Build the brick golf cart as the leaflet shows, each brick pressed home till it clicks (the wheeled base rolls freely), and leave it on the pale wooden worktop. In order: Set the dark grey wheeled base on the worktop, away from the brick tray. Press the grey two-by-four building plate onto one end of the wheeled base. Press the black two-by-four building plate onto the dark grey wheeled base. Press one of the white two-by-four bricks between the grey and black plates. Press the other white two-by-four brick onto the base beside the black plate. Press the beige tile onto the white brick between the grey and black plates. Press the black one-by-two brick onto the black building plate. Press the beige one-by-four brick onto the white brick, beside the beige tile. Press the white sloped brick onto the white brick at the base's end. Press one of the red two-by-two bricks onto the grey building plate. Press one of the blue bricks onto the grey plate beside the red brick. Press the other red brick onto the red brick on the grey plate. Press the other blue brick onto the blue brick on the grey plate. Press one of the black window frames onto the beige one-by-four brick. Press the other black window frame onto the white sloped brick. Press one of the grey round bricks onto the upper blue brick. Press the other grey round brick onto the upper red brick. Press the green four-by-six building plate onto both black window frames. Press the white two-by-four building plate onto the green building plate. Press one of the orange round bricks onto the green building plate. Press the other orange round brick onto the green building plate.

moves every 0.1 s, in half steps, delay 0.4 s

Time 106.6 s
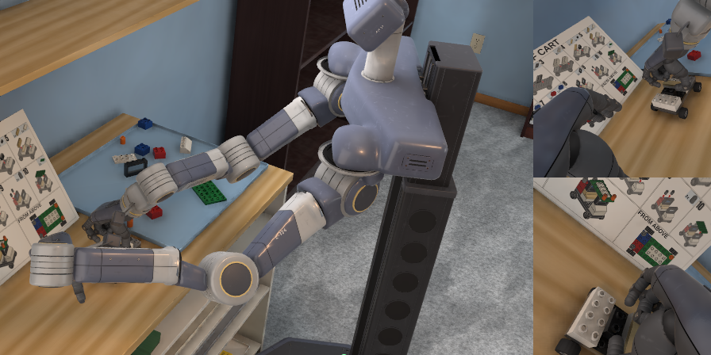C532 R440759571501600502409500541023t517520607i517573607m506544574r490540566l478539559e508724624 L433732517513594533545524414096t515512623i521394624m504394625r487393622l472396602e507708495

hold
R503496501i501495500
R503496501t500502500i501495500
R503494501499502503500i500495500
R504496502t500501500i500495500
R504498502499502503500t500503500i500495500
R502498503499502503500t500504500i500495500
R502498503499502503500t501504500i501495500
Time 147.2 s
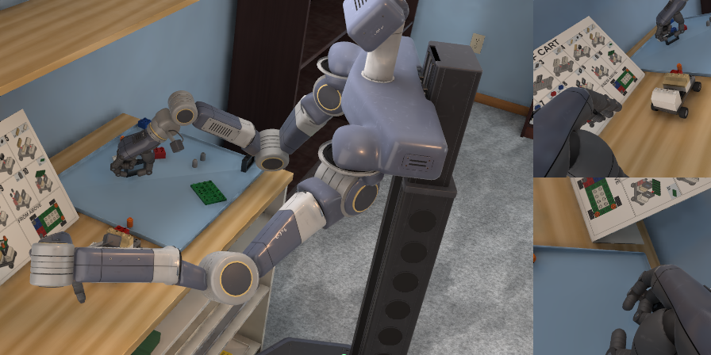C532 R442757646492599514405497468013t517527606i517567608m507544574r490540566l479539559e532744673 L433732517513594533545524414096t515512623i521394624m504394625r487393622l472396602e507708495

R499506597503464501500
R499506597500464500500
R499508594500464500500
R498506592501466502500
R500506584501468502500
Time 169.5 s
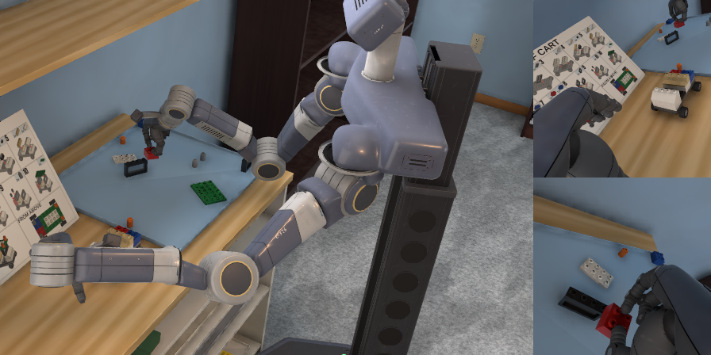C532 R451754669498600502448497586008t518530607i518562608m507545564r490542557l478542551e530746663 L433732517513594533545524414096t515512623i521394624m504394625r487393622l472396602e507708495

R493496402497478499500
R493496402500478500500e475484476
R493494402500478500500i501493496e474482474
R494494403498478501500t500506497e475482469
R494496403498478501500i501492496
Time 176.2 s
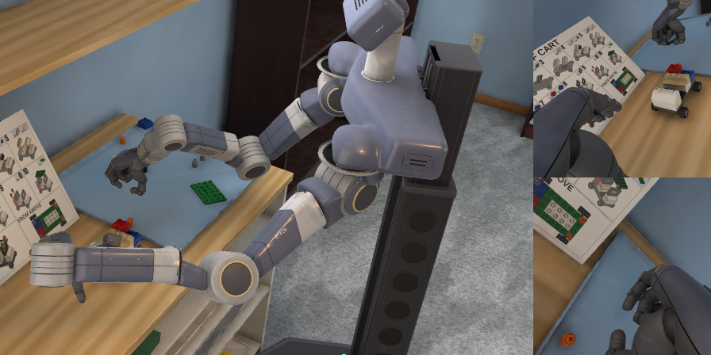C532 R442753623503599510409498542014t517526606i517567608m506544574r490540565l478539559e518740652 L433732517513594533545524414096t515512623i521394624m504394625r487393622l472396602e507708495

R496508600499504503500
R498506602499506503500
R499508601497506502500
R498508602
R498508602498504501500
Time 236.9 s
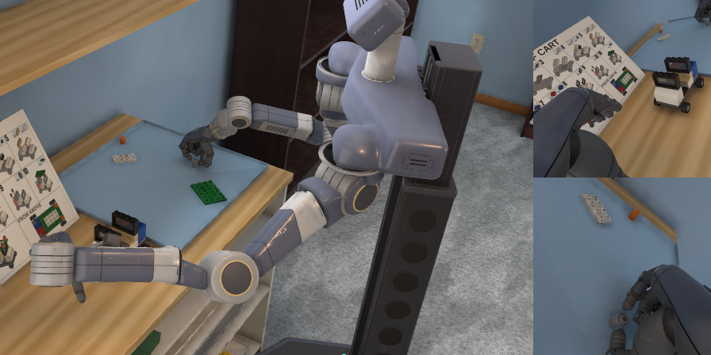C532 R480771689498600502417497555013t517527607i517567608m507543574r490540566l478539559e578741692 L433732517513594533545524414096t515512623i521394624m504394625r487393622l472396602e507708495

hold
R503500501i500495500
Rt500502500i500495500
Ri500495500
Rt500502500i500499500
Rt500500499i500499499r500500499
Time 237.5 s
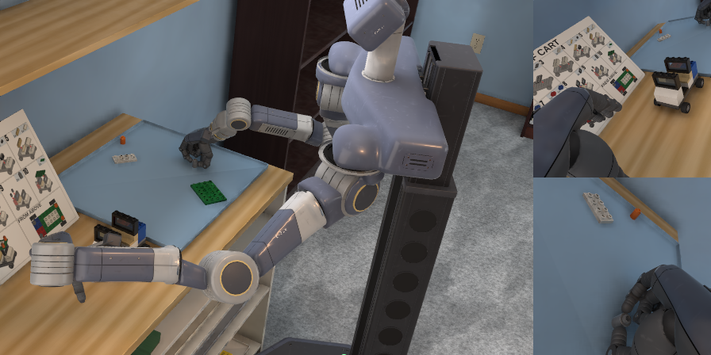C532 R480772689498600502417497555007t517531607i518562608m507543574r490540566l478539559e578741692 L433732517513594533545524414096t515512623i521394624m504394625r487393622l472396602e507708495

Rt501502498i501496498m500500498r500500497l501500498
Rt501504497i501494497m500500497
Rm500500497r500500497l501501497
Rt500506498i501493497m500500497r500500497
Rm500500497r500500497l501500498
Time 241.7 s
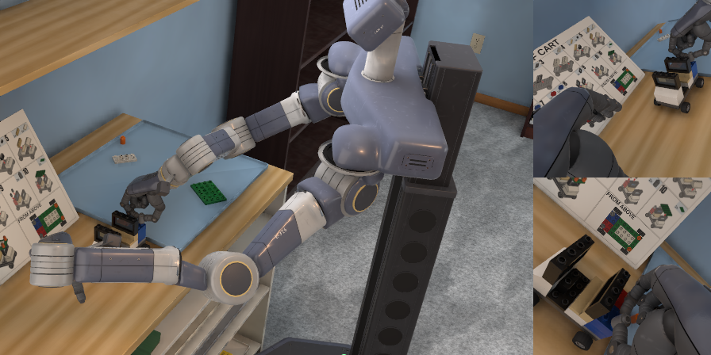C532 R456752590498600501405497532004t518533606i518559608m507545563r490543556l478542551e505726653 L433732517513594533545524414096t515512623i521394624m504394625r487393622l472396602e507708495

R502498503
hold
R502500503
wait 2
R502500503
R502502503501500497500
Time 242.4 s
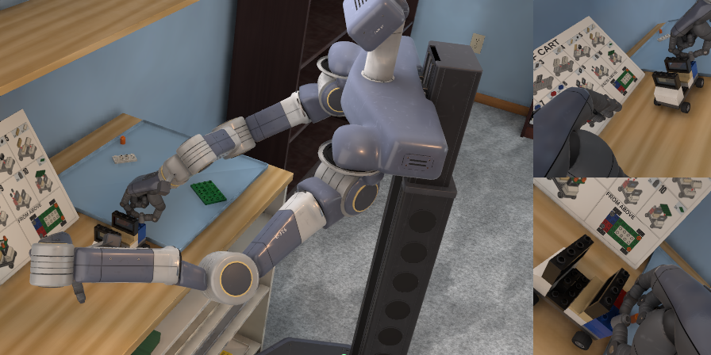C532 R456752591498600501405497532004t518533606i519559608m507545563r490543556l478542551e505726653 L433732517513594533545524414096t515512623i521394624m504394625r487393622l472396602e507708495

R502506503
R502508503
hold
hold
hold
hold
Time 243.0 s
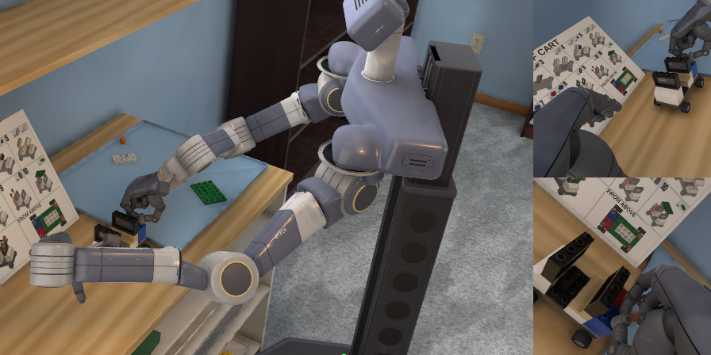C532 R456753591499600501405499532004t518533606i519559608m507545563r490543556l478542551e506727653 L433732517513594533545524414096t515512623i521394624m504394625r487393622l472396602e507708495

hold
R501496502
R501490502
hold
hold
hold
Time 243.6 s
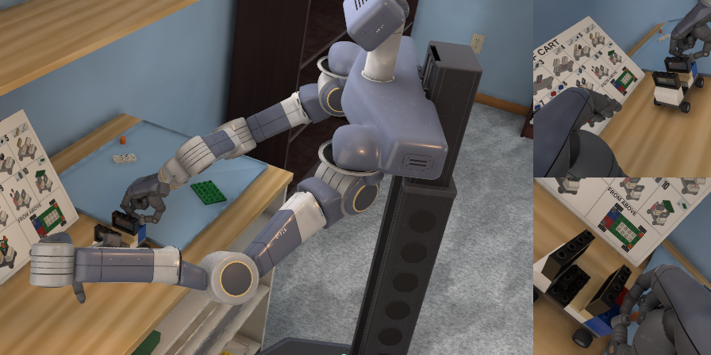C532 R456753591499600501405499532004t518533606i519559608m507545563r490543556l478542551e506727653 L433732517513594533545524414096t515512623i521394624m504394625r487393622l472396602e507708495

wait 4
R501504502
R501508502
hold
R501500502501502502500
R503500501
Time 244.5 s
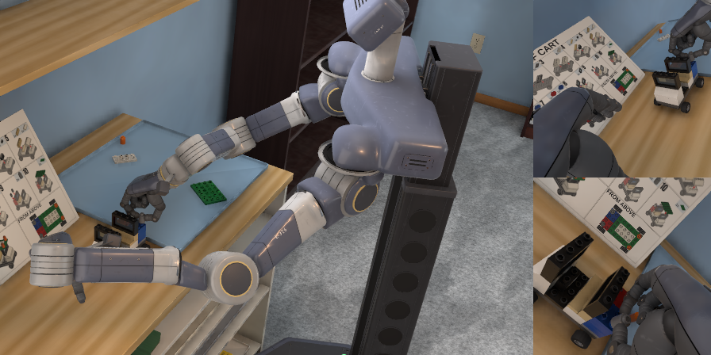C532 R456752591499600501405499532004t518533606i519559608m507545563r490543556l478542551e506727653 L433732517513594533545524414096t515512623i521394624m504394625r487393622l472396602e507708495

R503500501500500500500
hold
hold
R504506502t501507497i501490494
R504514502
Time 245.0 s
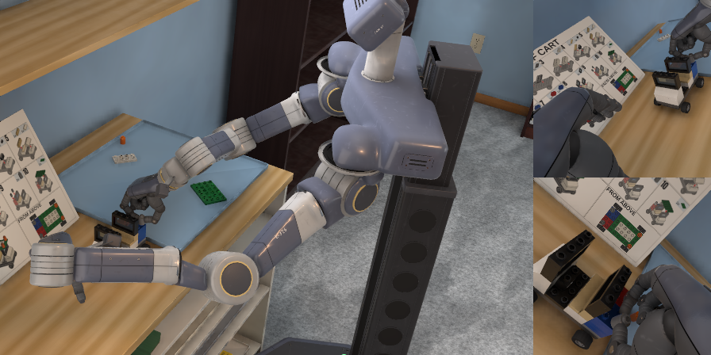C532 R456753591498600502406498533004t518533606i519559608m507545563r490543556l478542551e506727653 L433732517513594533545524414096t515512623i521394624m504394625r487393622l472396602e507708495

R501512502
hold
R501504502
R502502503
R502500503
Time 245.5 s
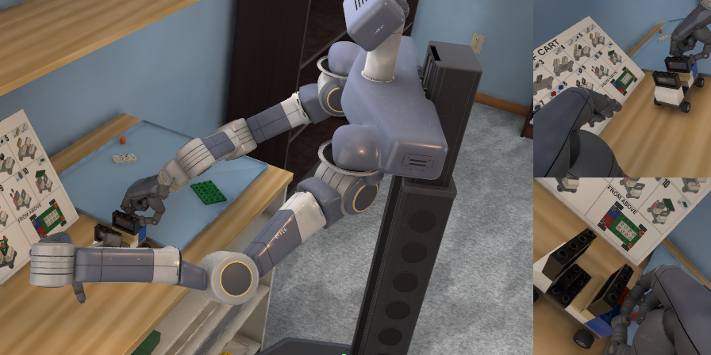C532 R456754591499600502405498533004t518533606i518559608m507545563r490543556l478542551e506728653 L433732517513594533545524414096t515512623i521394624m504394625r487393622l472396602e507708495

R504498502
hold
hold
R501502502496500501500t500502499i501494497m500500499
R502506503491500501500
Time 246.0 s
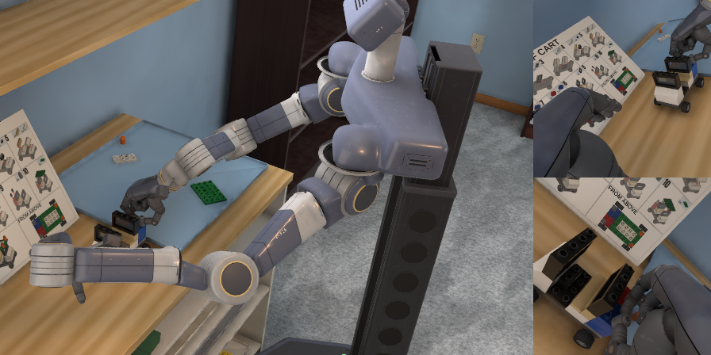C532 R456754591499600502405498532004t518533606i518559607m507545563r490543556l478542551e506728653 L433732517513594533545524414096t515512623i521394624m504394625r487393622l472396602e507708495

Rt500503499m499500500
R502506503497500499500t500504499i502493497
R501504502t500505498i502492496
R502502503t500506498i502491496
R504500502t500507497i501490495m501500500
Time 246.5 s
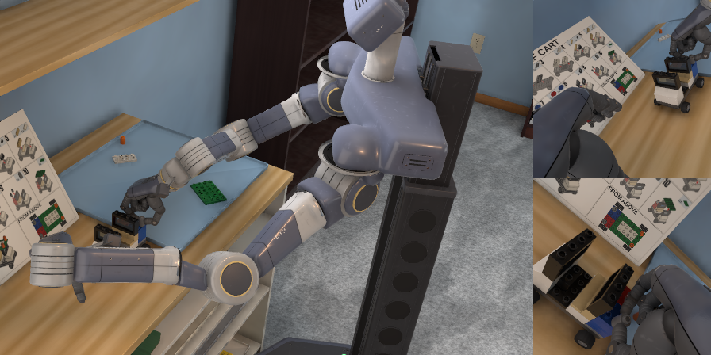C532 R456754591498600499405499532004t518533606i518559607m507545563r490543556l478542551e507729654 L433732517513594533545524414096t515512623i521394624m504394625r487393622l472396602e507708495

R504498502t500508497
R503498501
hold
hold
hold
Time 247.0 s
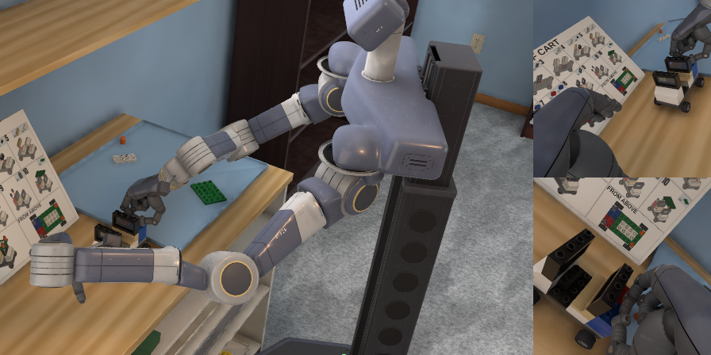C532 R456755592498600497405499533004t518533606i519559608m506545563r490543556l478542551e508729654 L433732517513594533545524414096t515512623i521394624m504394625r487393622l472396602e507708495

hold
Rt500507497i502491495
Rt500503499i501496498
R501498502t500499500i500501500
Rt500498500i499502500
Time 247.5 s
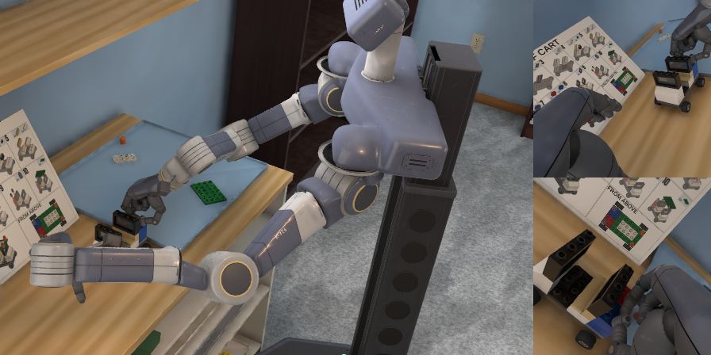C532 R456754591499600497405500532004t518533607i518559608m507545563r490543556l478542551e508729654 L433732517513594533545524414096t515512623i521394624m504394625r487393622l472396602e507708495

Rt500496501i499503500
Rt500496500i499504500
Rt499495500i499506500m500499504r500498504l500499503
Rt499498499m500498507r500499503
Rm500498507r500498507l501498506
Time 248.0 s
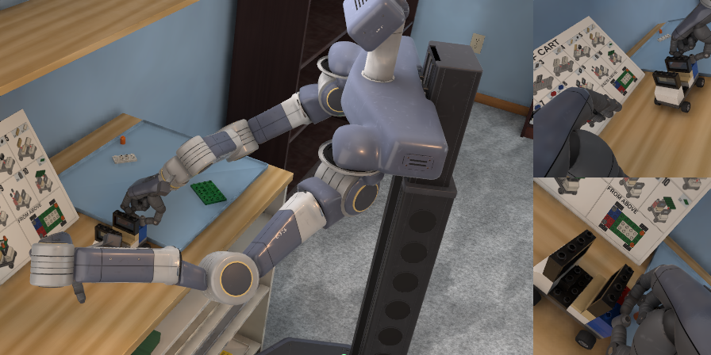C532 R456754591499600497405500532007t518531607i518560608m507545563r490543556l478542551e508729654 L433732517513594533545524414096t515512623i521394624m504394625r487393622l472396602e507708495

Rm499500506r500500504l501499504
Rm499500504r500500504l500500503
R504494502m500500503r500500502l500500502
R504488502m500500502r500500502
R501478502
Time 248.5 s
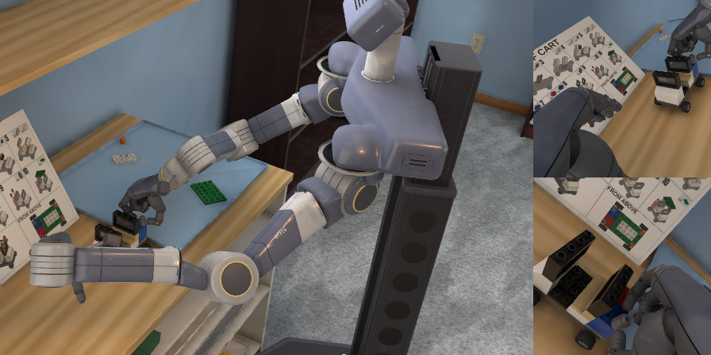C532 R456754591499600497405500532013t517526606i517567608m507543570r490541561l478540556e508729654 L433732517513594533545524414096t515512623i521394624m504394625r487393622l472396602e507708495

R501472502r500499501l501500501e487482499
R501470502r500499501
R502470503
R505472508500498500500r500500501l500500501
R507474517500496500500
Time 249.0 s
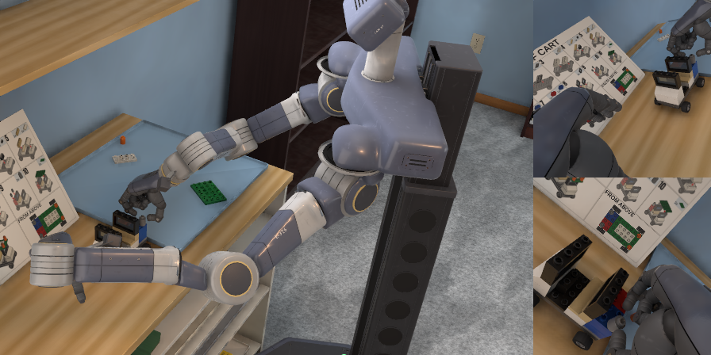C532 R456751591499600497405499532013t517527606i517567608m506543574r490541565l478539558e507728654 L433732517513594533545524414096t515512623i521394624m504394625r487393622l472396602e507708495

R511488543500488500500
R518504572500480500500
R523516590500478500500e550530591
R525518593501476502500
R525518593501474502500
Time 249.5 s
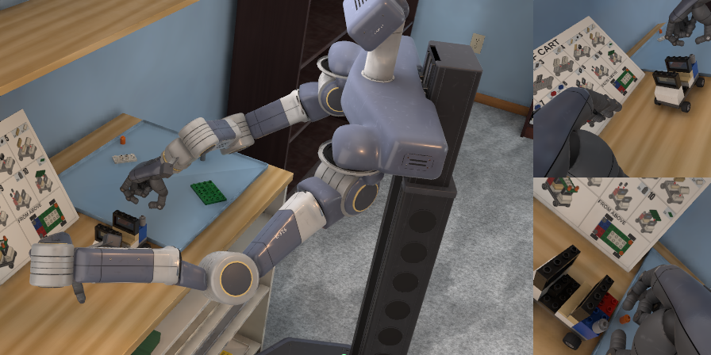C532 R456744593499600497405499531014t517527606i517567608m506543574r490540566l479539560e505725655 L433732517513594533545524414096t515512623i521394624m504394625r487393622l472396602e507708495

R524518594502472499500
R525520596502474499500e594524570
R525520596500474500500e600518561
R525518596500474500500e602514550
R526518598501474502500e599510538
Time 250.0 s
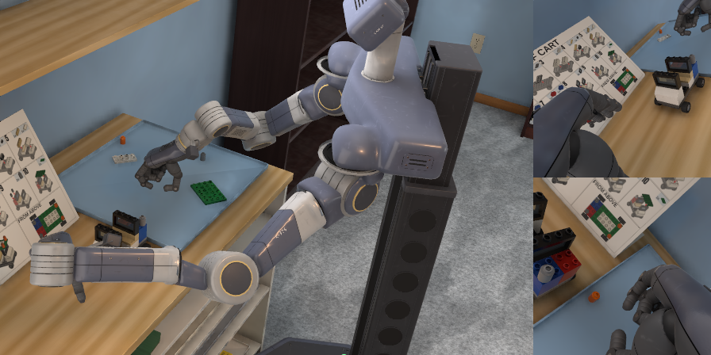C532 R463748619498600498400498507014t517527606i517567608m506543574r490541566l479539560e521733678 L433732517513594533545524414096t515512623i521394624m504394625r487393622l472396602e507708495

R526520598501474502500e594504530
R523518597502474499500
R523518597502474499500
R526520598501474502500
R525520596501474502500
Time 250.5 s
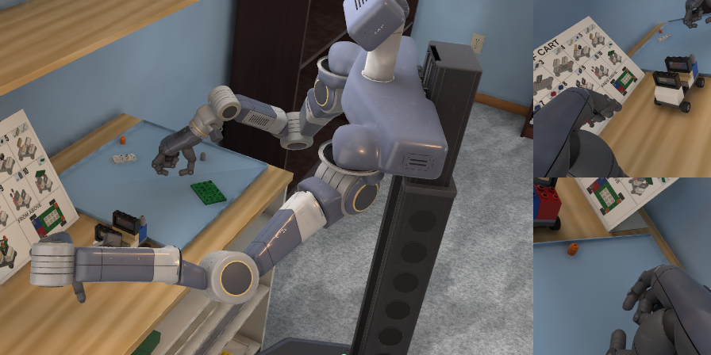C532 R469754645498600498402498481014t517527606i517567608m506543574r490541566l479539560e549739693 L433732517513594533545524414096t515512623i521394624m504394625r487393622l472396602e507708495

R525518596500474500500
R525518596500474500500e530476521
R525518593503474501500
R523518590503474501500
R523516586501476502500
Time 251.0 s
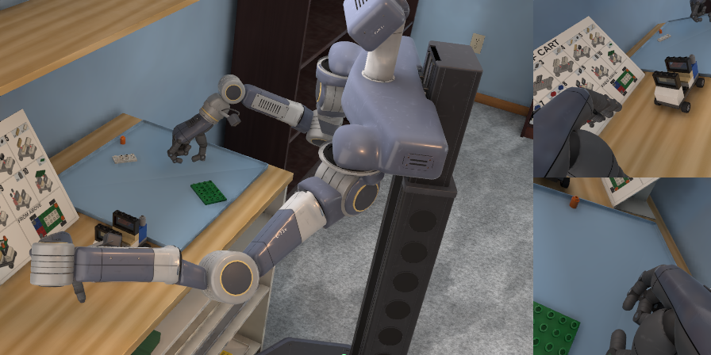C532 R476759672498600498410497457014t517527606i517567608m506543574r490541566l479539560e569737698 L433732517513594533545524414096t515512623i521394624m504394625r487393622l472396602e507708495

R519512566500480500500
R512508544500486500500
R507504522
hold
hold
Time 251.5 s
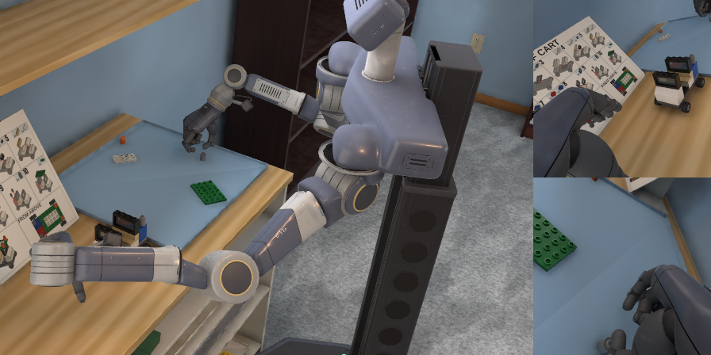C532 R482764697498600498422497438014t517527606i517567608m506543574r490541566l479539560e575732702 L433732517513594533545524414096t515512623i521394624m504394625r487393622l472396602e507708495

hold
R500500500
hold
R507508496
R511522491503498501500e510506493
R509528492
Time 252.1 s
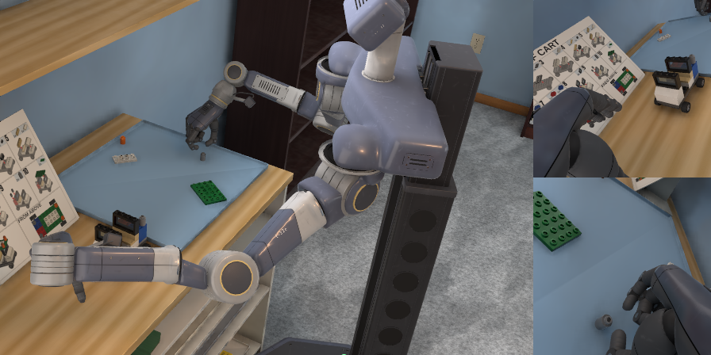C532 R483765701498600498425497434014t517527606i517567608m506543574r490541566l479539560e574730704 L433732517513594533545524414096t515512623i521394624m504394625r487393622l472396602e507708495

R506528494
R503520498
hold
R502500499
hold
